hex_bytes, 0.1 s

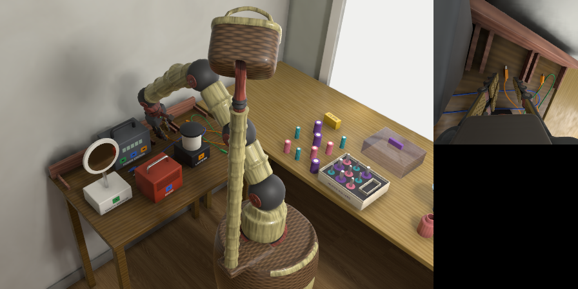R -213 1391 1699, 17 93 33, 41 -37 83, 36. Base. Camera 2221, 1 65 76, 100 -2 0

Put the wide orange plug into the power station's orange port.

7E27D8822800800800DD6800800800
